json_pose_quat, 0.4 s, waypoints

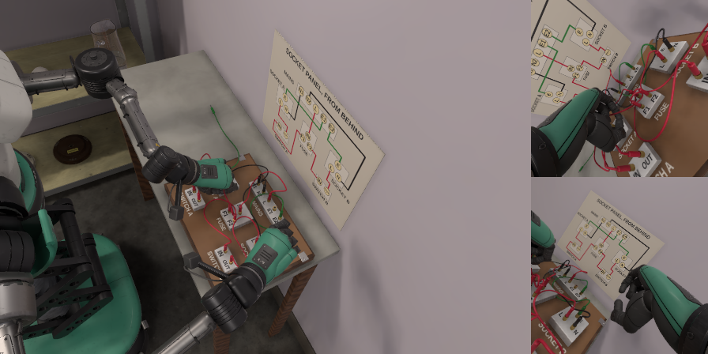R 568 -391 169, 53 24 -81, 74 34 58, 5, tips 17 32 106, 18 62 108, 6 44 75, -10 40 66, -21 39 59. L 535 -175 84, 20 19 -96, -93 33 -13, 0, tips 17 -41 107, 19 -51 108, 7 -45 63, -10 -43 56, -22 -42 51. Base. Camera 312 -644 900, 35 46 -82, 87 -48 10
{"right": {"position": [0.568, -0.391, 0.169], "rotation": [0.165, 0.514, 0.802, 0.257], "gripper": 0.005, "thumb": [0.017, 0.032, 0.106], "index": [0.018, 0.062, 0.108], "middle": [0.006, 0.044, 0.075], "ring": [-0.010, 0.040, 0.066], "little": [-0.021, 0.039, 0.059]}, "left": {"position": [0.535, -0.175, 0.084], "rotation": [0.140, -0.577, 0.804, 0.018], "gripper": 0.000, "thumb": [0.017, -0.041, 0.107], "index": [0.019, -0.051, 0.108], "middle": [0.007, -0.045, 0.063], "ring": [-0.010, -0.043, 0.056], "little": [-0.022, -0.042, 0.051]}, "base": [0.000, 0.000, 0.000]}

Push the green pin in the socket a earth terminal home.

{"right": {"middle": [0.006, 0.044, 0.074], "ring": [-0.010, 0.040, 0.067], "little": [-0.022, 0.039, 0.059]}, "left": {"position": [0.544, -0.176, 0.083], "gripper": 0.007, "thumb": [0.017, -0.031, 0.106], "index": [0.019, -0.063, 0.108], "middle": [0.006, -0.044, 0.074], "ring": [-0.010, -0.040, 0.066], "little": [-0.021, -0.040, 0.058]}}
